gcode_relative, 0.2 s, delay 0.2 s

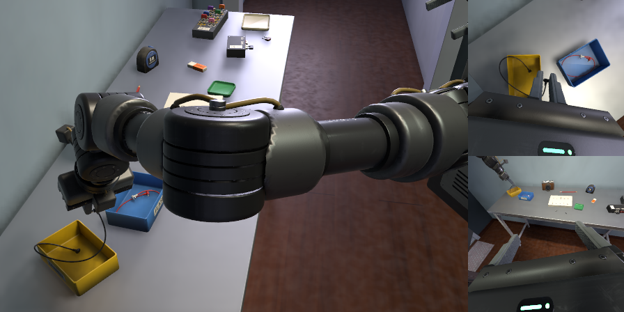R 422 -83 308, 28 87 -42, 96 -24 13, 110. L 361 722 114, 46 10 -88, 15 -99 -4, 13. Camera -327 758 729, 72 -33 -62, -41 -91 0

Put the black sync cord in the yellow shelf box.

T2 G91 G1 X20.0 Y-4.6 Z-10.4 A-0.1 B0.0 C0.8 S0.3
